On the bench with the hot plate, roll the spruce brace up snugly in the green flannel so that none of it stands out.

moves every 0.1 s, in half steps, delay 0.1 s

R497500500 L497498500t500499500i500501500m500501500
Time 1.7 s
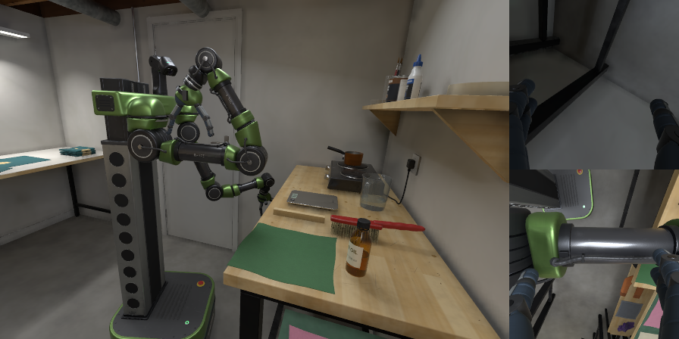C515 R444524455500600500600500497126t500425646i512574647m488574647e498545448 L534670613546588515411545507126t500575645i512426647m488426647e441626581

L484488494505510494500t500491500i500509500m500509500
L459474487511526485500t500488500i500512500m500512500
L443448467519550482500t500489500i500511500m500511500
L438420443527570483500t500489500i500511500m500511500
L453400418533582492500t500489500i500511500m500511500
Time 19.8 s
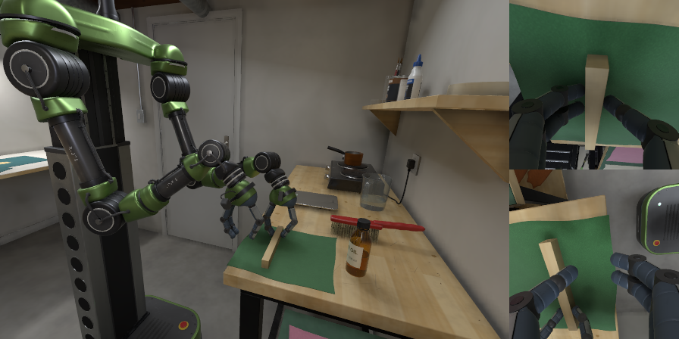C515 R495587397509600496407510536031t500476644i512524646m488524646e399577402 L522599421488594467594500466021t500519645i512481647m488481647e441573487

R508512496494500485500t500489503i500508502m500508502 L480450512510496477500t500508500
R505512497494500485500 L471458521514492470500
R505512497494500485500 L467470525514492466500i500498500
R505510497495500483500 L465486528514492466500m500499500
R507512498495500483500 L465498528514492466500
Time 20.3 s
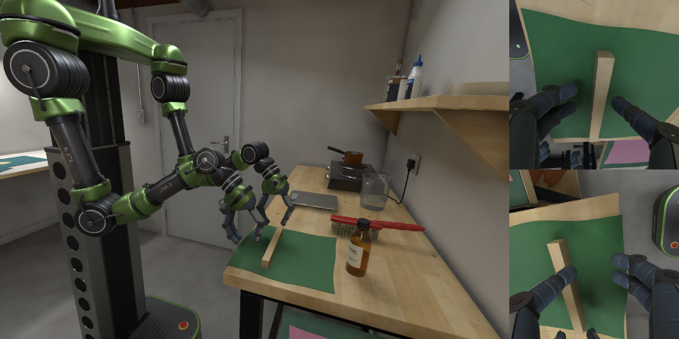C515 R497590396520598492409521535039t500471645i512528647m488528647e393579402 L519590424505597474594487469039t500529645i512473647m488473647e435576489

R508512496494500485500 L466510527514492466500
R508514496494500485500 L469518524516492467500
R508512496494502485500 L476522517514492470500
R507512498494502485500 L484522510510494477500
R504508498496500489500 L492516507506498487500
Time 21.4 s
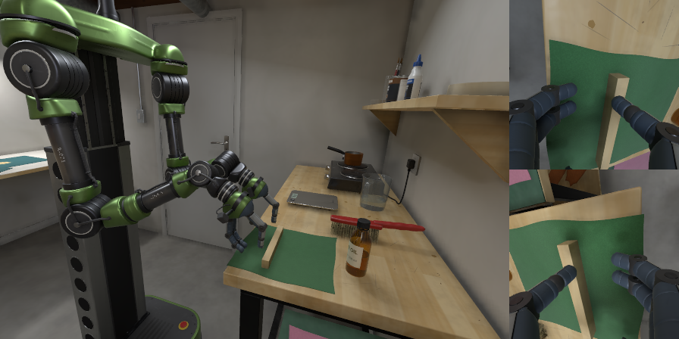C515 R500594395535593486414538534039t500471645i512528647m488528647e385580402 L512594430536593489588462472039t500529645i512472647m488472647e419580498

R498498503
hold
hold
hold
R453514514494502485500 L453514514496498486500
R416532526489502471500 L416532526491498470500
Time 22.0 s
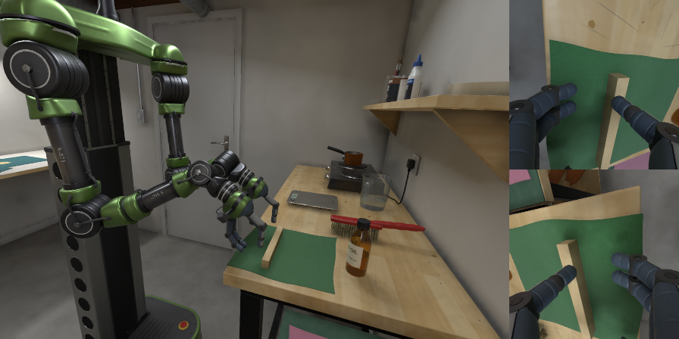C515 R500594395535593486414538534039t500471645i512528647m488528647e385580402 L512594430536593488588462472039t500529645i512472647m488472647e419580498

R417550524484500459500 L418552527487498459500
R452558516484498459500 L451558517486500456500
R487558507488498470500 L483560505491502470500
R503554502 L502554497
R506538499 L507536495
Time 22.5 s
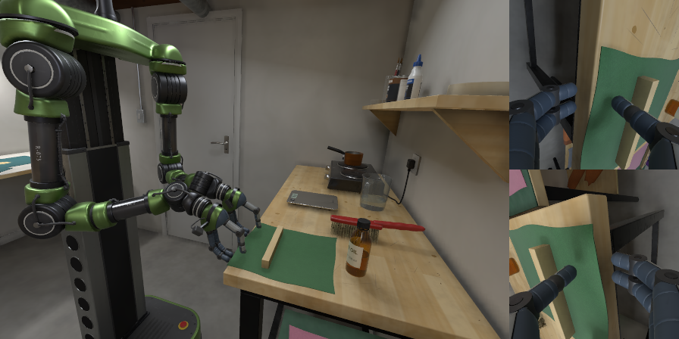C515 R489605398557579477427561529039t500471645i512528647m488528647e361579398 L500605434558579482576439477039t500529645i512472647m488472647e403579516

R503522500 L504522498
R497512500 L496512502
R494510501 L495510503
R490508503500500503500 L488510506t500497501
R483508505t500505500 L478508508t500495501
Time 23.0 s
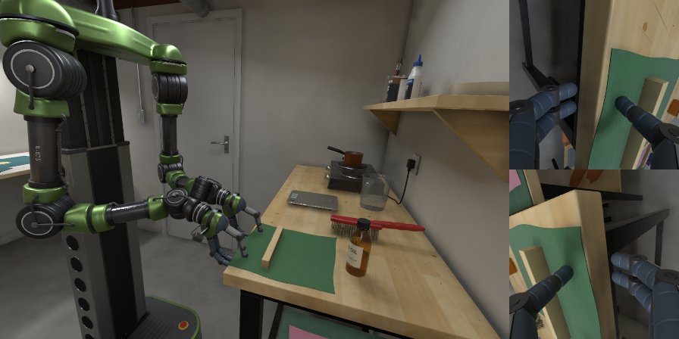C515 R489608399558578477428563529044t500467646i512528647m488528647e360579398 L501608434560578481574437477044t500533645i512472647m488472647e403579517

R474506507t500507500 L467506512t500493500
R470506509t500509500 L466506514t500490499
R474506507t500510499 L473506512t500489499
Rt500511499 Lt500489498
Rt500512498 L495506503t500488498
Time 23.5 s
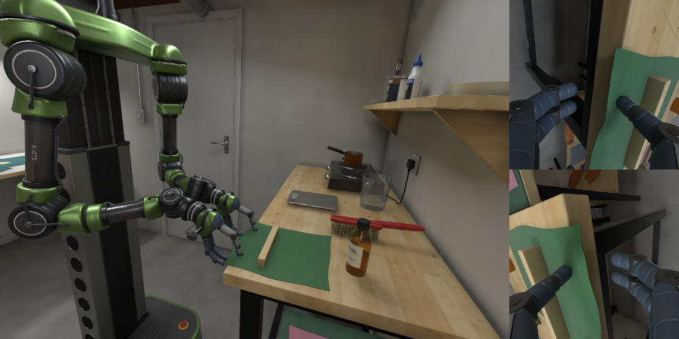C515 R485608400559578477428563529044t500466646i512528647m488528647e356578396 L495608436560578481574437477045t500534647i512472647m488472647e400578521

Rt500512498 Lt500487498
Rt500512498
Rt500512498 Lt500488498
R496506499t500512498 L498504503t500488497
R497496500t500512498 L498494503t500487497
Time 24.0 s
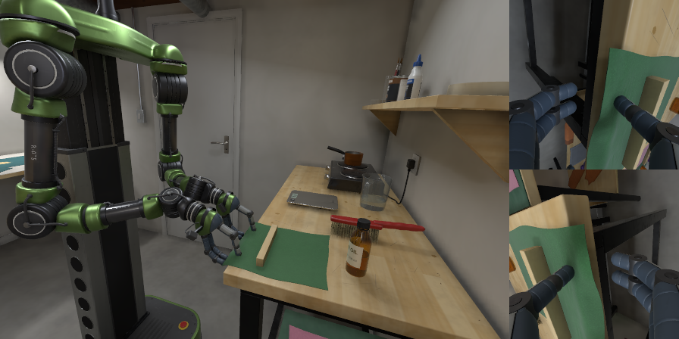C515 R485607400559578477428563529042t500469646i512528647m488528647e356578396 L495608436560578481574437477042t500531646i512472647m488472647e400578521

R500486497t500512498 L502486501
R511488496t500510498 L514486496
R522492492 L527492491t500495499
R530498488t500501499 L537498488t500499500
R530500488t500501500i500498500m500498500 L534500489t500500501i500502500m500502500
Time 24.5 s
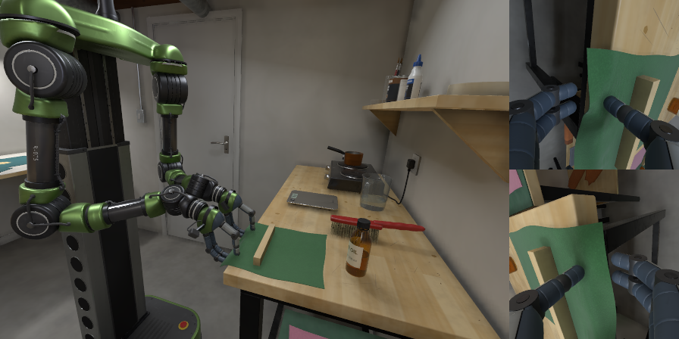C515 R487606399557579477427562529030t500481644i512528647m488528647e357579397 L498606435559579482575438477030t500519643i512472647m488472647e401579519

R518500494t500497501 Lt500504502
R506498499t500497502i500495500m500495500 L507498498t500503502i500505500m500505500
R496496502t500500501i500498500m500498500 L496496502t500500501i500502499m500503499
R493494502t500505499i500496499m500496499 L495494503t500494499i500505499m500505499
R493494502t500499500i500499500m500499500 L493494502t500499500i500501500m500501500
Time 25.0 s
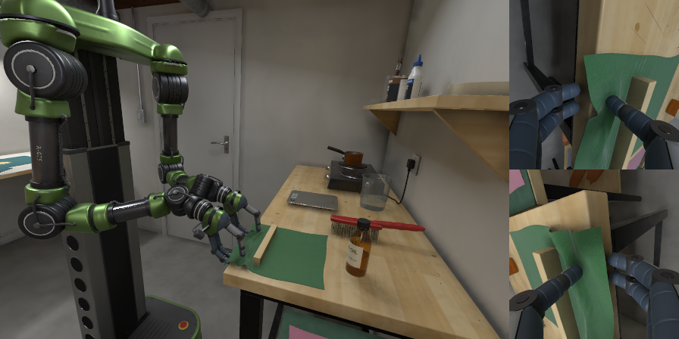C515 R490606398557579477427562529028t500479645i512524647m488524647e361579398 L501605434559579482575438477028t500521645i512476646m488476646e403579516

R493494502t500502499i500496499m500496499 L493494502t500497499i500504500m500504500
R493494502t500500501i500497500m500497500 L493494502t500501501
R493494502t500502501i500496500m500496500 L492494504t500498501i500504500m500504500
R493494502t500502501i500497501m500497501 Lt500498501i500504500m500504500
R493494502t500503501i500496501m500496501 L493496502t500496500i500504500m500504500
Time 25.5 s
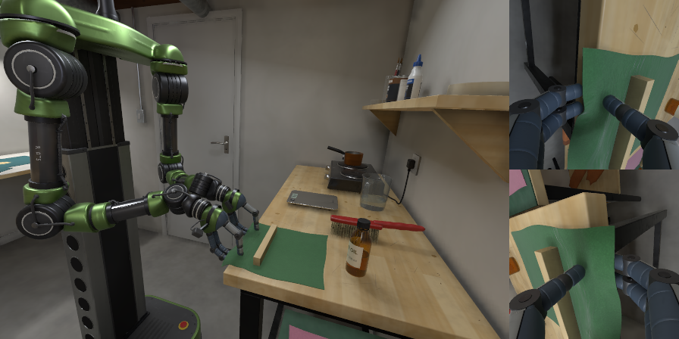C515 R488605399557579477427562529022t500481645i512520646m488520646e360579398 L500604434559579482575438477021t500518645i512480646m488480646e402579517

R493494502t500504500i500496500m500496500 L493494502t500496500i500504500m500504500
R493496502t500505500i500495500m500495500 L493494502t500495500i500504500m500504500
R492496504t500505500i500494500m500494500 L493494502t500495500i500504500m500504500
R492496504t500505500 L493496502t500495500i500504500m500504500
R492494504t500505500i500495500m500495500 L492494504t500495500i500504500m500504500
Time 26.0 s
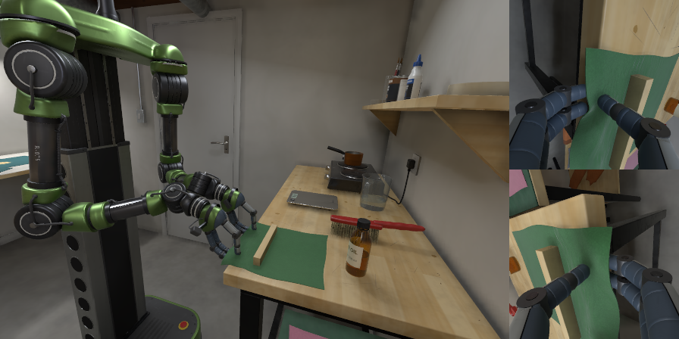C515 R487604399557579477427562529010t500487645i512514647m488514647e359579397 L499604434559579482575438477009t500512645i512486646m488486646e402579518

R493494502t500505500i500494500m500494500 L493494502t500495500i500504500m500504500
R497490500t500505500i500494500m500494500 L497490500t500495500i500504500m500504500
R501484498502500501500t500505500i500494500m500494500 L503484500t500495500i500504500m500504500
R508470496502500507500t500505500i500494500m500494500 L507472498501500506500t500495500i500504500m500504500
R515460494506500512500t500506500i500494500m500494500 L514462496504500514500t500495500i500504500m500505500
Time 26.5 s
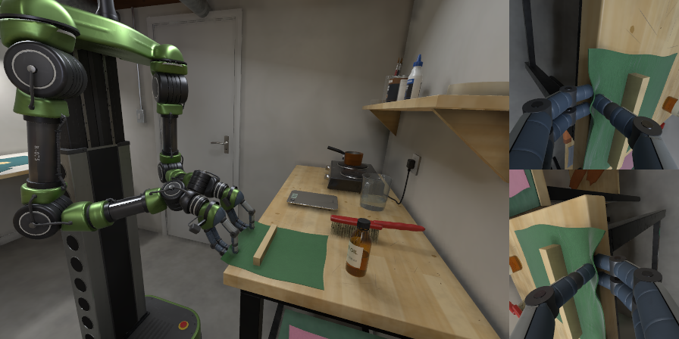C515 R487602399557579478427561529000t500493646i512508647m488507647e359579397 L499602435559579482575439477000t500506646i512491647m488491647e402579518

R527452491508500522500t500502499i500493499m500493499 L526454493507500523500i500505500m500505500
R533452488512500527500t500508497i500493497m500493497 L531454489511500529500t500498499i500506500m500506500
R526464493508500522500t500514494i500488495m500489495 L525466491508502522500i500507499m500508499
Rt500519491i500486493m500486493 Li500508498m500508498
Lt500491496i500505497m500506497
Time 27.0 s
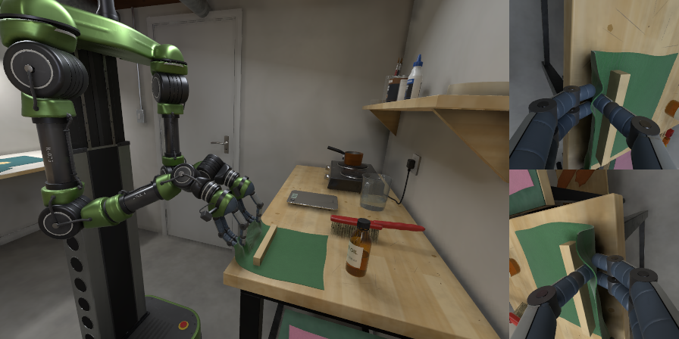C515 R492593397544588483418548533000t500493647i512506648m488506648e371580401 L504594433546588486584452474000t500507647i512493648m488494648e409580508

Lt500485494i500508496m500509496
Lt500481491i500512494m500512494
Lt500482491
hold
R501500498
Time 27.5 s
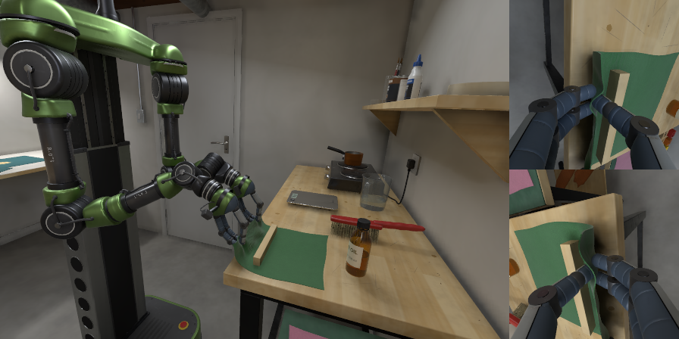C515 R492593397544588483418547533000t500494647i512506648m488505648e373580401 L504593433545588486584453473000t500505647i512494647m488494648e410580507

R501500498 L502500501
hold
R498500499
hold
hold
R523488490506500515500 L527482491503498515500
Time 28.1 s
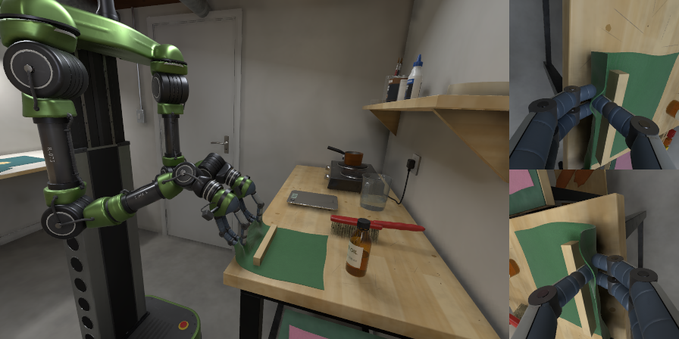C515 R493593397544588483418547533000t500494647i512506648m488505648e373580401 L504593433545588486584453473000t500505647i512494647m488494648e410580507

R548476482512500530500 L555468482509498530500
R571474474517500544500 L577466474514500544500
R577488474519498550500 L581484472516500551500
R574504474520498549500 L577506474516500551500
R561514477518498545500t500516492i500487494m500487494 L569520478514500547500i500511495m500512494
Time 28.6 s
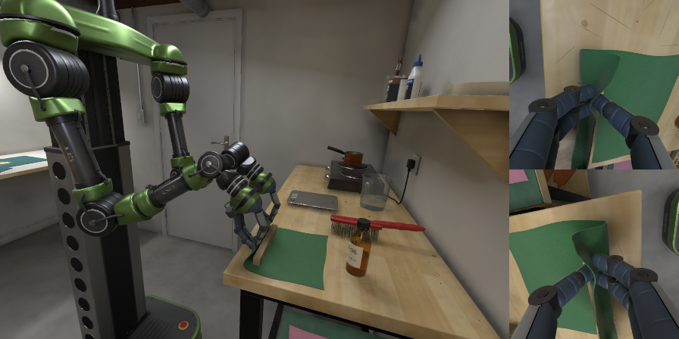C515 R504591393520598492409521536000t500494647i512506648m488505648e395578402 L517590428521598494593478471000t500505647i512494647m488494648e427578491

R538512484512500533500t500507495i500495496m500496496 L545518485510502533500t500493495i500503497m500504496
R520506490508500519500t500489499i500512499m500512499 L526508493505500522500t500512499i500488500m500488499
R511500496504500508500t500478499i500522499m500523499 L512500497503500510500t500525499i500478500m500478499
R508498496t500474500i500525500m500525500 L508498499t500527500i500476500m500476500
R512498497t500482500i500518500m500518500 L511498496t500518500i500483500m500483500
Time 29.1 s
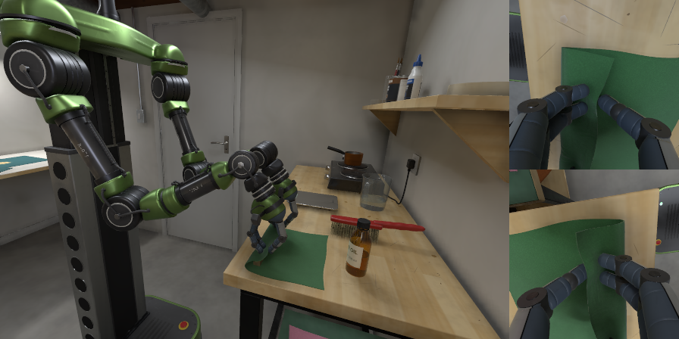C515 R511593390500600500407501537009t500487646i512513647m488513646e414572400 L524593426500600500596500470010t500513646i512486647m488486647e444570480

R517500495500500500500i500508500m500508500 L517500495i500492500m500493500
R525500491 L525498491i500498500m500498500
R533500488 L531500489
R546498483 L546500483
R561500477 L560500479
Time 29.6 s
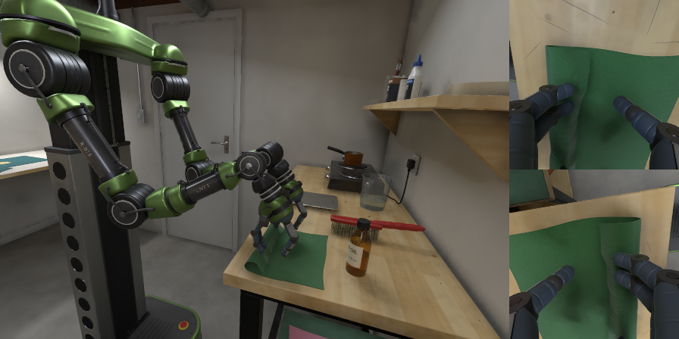C515 R516593388500600500407500537044t500469646i512530647m488530647e419570399 L530593424500600500595500470044t500531646i512470647m488470647e447568478

R577502474 L572502473
R581506472 L578504472
R575508473 L571508474
R561510477 L559510480
R537506488 L534508489
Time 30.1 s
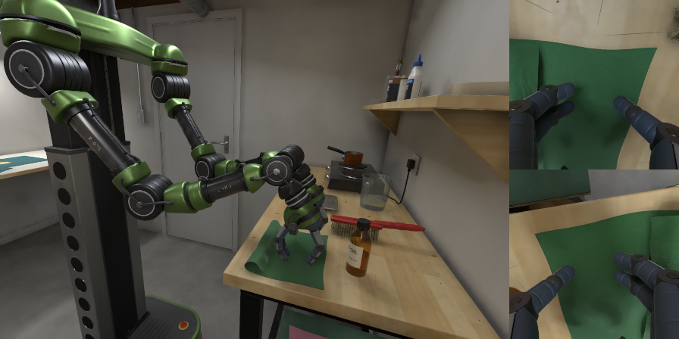C515 R533595383499600500407499537044t500469646i512530647m488530647e431561397 L546595418500600500595500470044t500531646i512470647m488470647e458560472

R515502497
hold
R497498500
hold
hold
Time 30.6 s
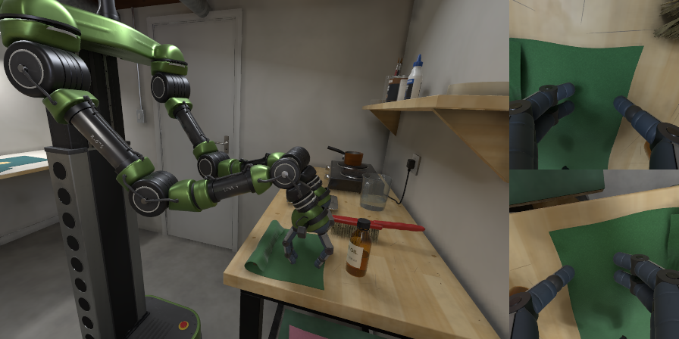C515 R536596382500600500407500537044t500469646i512530647m488530647e435559396 L549595417500600500595500470044t500531646i512470647m488470647e462557471

hold
hold
hold
R496498502
hold
hold
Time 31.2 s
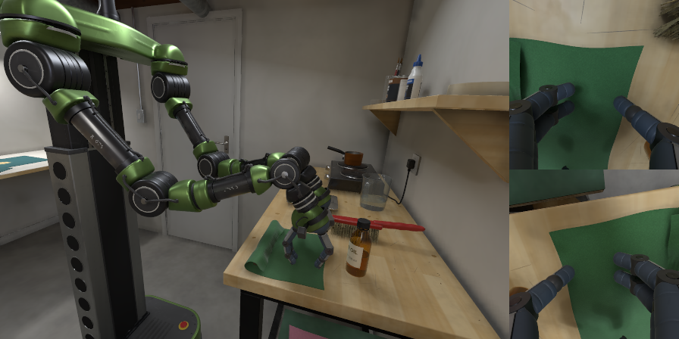C515 R536596381500600500407500537044t500469646i512530647m488530647e435559396 L549596417500600500595500470044t500531646i512470647m488470647e462557471

hold
R510514497 L508514496
R521530496 L519532492
R519540495 L518540494
R510536497t500505500i500495500m500496500 L510536497t500495500i500505500m500504500
R500522500m500495500 L497524500500500500500m500505500
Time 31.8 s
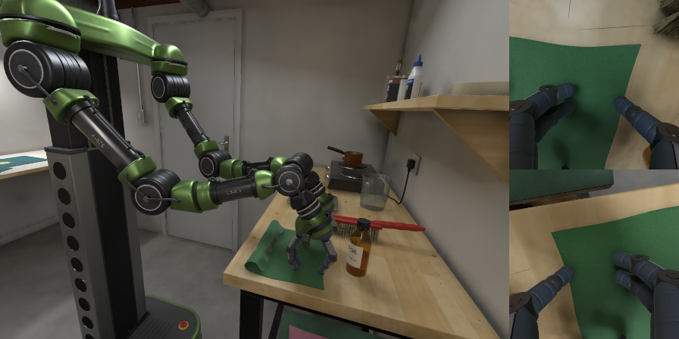C515 R539601381500600500407500536044t500469646i512530647m488530647e437557395 L551601416500600500595500470044t500531646i512470647m488470647e463556470

R492510504t500505500i500494500m500495500 L493510502t500495500i500505500m500505500
R489508504t500505500i500501500m500495500 L489510504t500495500i500505500m500505500
R490508503t500505500m500495500 L490508503t500495500i500505500m500505500
R490508503t500505500m500496500 L489508504t500495500i500505500m500505500
R490508503t500505500m500496501 L489508504t500495500i500505500m500505500
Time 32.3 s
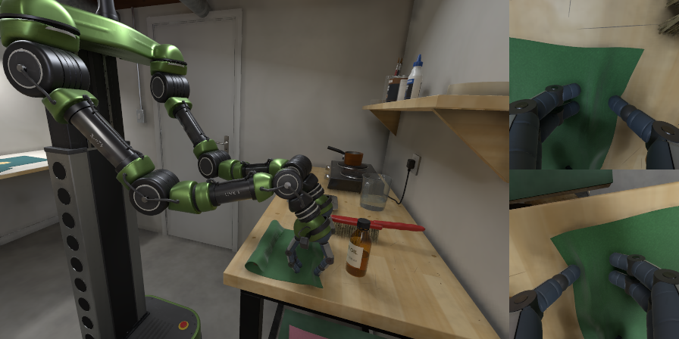C515 R538602381500600500407500536031t500476646i512526646m488523646e436558396 L551602416501600500596499470030t500525645i512477647m488477647e463556470

R489508504t500505500m500496501 L488508506t500495500i500505500m500505500
R486508504t500505500m500496501 L486508504t500495500i500505500m500505500
R486508504t500505500m500495501 L486508504t500495500i500505500m500505500
R488508503t500505500m500495501 L488508506t500495500i500504500m500504500
R488506503t500505500m500495501 L488508506t500496500i500504500m500504500
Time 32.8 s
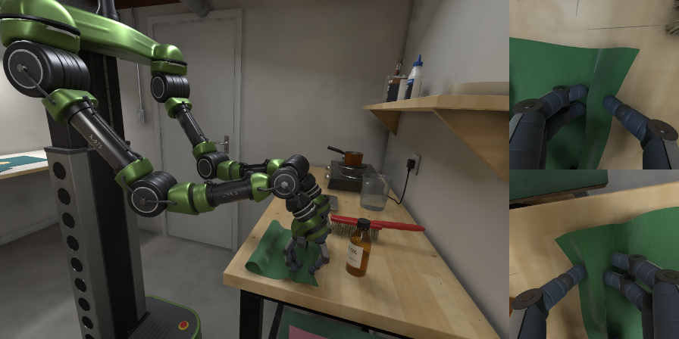C515 R537602382501600500407501536023t500482646i512527646m488517646e435559396 L549602417501600500596499470018t500519645i512483646m488483646e461558471

R488506503t500506500m500495500 L488506506t500496500i500504500m500504500
R488506503t500506500m500495500 L486506504t500496500i500504500m500504500
R489506504t500506500m500495500 L486506504i500504500m500504500
R486506504t500506500m500495500 L486506504t500496501i500504501m500504501
R486506504t500506500m500495500 L488506506t500496501i500504501m500503501
